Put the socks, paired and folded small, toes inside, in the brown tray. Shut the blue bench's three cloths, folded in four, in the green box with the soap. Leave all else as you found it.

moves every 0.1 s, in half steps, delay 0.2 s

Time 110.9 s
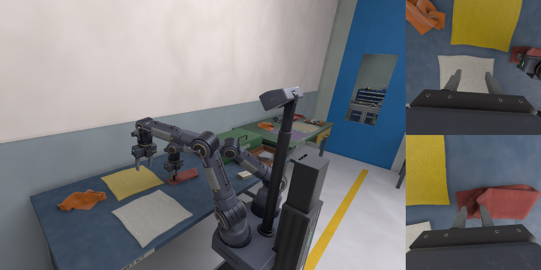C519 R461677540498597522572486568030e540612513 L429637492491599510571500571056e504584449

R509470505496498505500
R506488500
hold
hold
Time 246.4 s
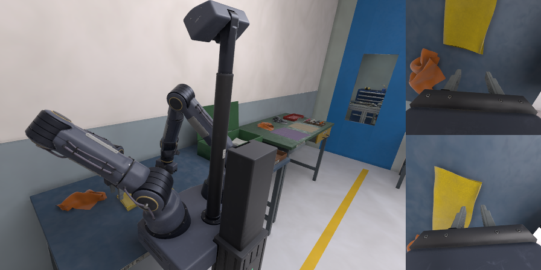C519 R453667507493600502589507456034e477542468 L405659463496599511577510437057e393556394

R458496485500462494504 L434466477499494497506
R460496486499466496500 L439470481499494496500
R461498484499466496500 L440474483499494497505
R462502482499466496500 L441478486499496497500
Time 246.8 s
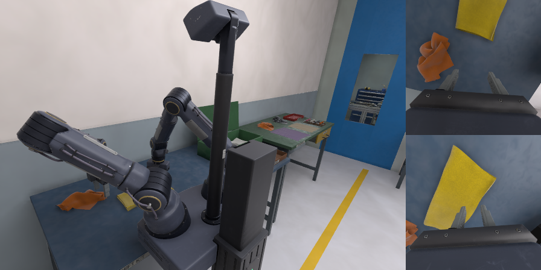C519 R443666504498600500599502485035e473545465 L389652458499600509581506442070e395555385

R459504479501466496500 L441478486499496497505
R457506477501466496500 L441478488
R454508473502464494500 L441478488501496498505
R454510473502464494503 L440478490501496498500e487520495
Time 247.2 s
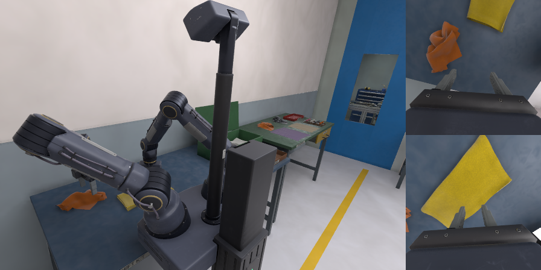C519 R434666500502600500600498509038e471549463 L376647455501600508583504444080e396556382

R452512473501464496500 L438478491498496499505e485522501
R453514471501464496500 L436480490498496499500
R454516473501464496500 L441482492499496497506
R453516471503464497500 L441482492
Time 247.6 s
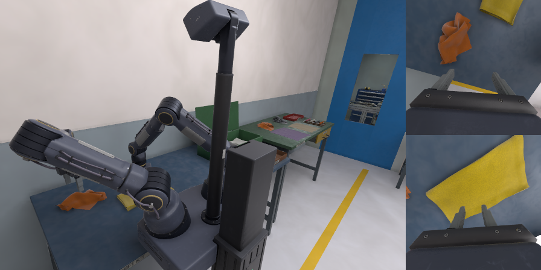C519 R425669495505600502595494532038e466554460 L364643453502600508584503446090e393559381

R455516471503466497500 L444482495500496500504
R457516472501470496500e481540483 L449484495500496500500
R462516476501472496500e481540487 L455486497500498500506
R466514477501474496503 L458488498500498500500
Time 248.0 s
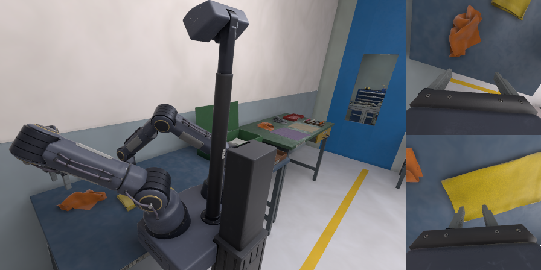C519 R414672488508600506582490557041e462561457 L350640452504600508586501449100e391563383

R471512479503478499500 L465488498500498500504
R478510484503482499500 L473490499
R483508488500488500500 L482494498
L492496499
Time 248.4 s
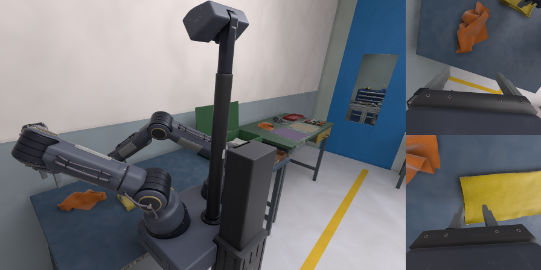C519 R407676484509599509570487570041e459568455 L341637451504600508587500450110e388566386

hold
R503498499
R503498499
hold
hold
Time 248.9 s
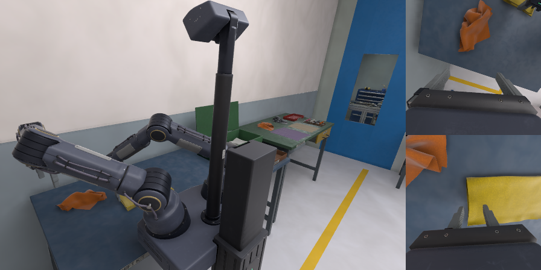C519 R405677483509599509568487572044e458570455 L339637451504600508587500450110e388567388

hold
hold
L504498501
L504496501
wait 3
R502508501
R502520501
R501526503
R499524502
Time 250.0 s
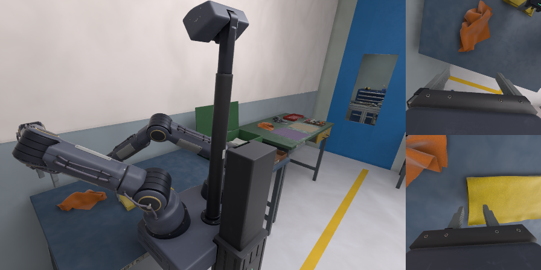C519 R405677483509599509568487572044e458570455 L339637451504600508587500450110e388567388

R500518500
R502512501
R504508501
R504508501500500500495
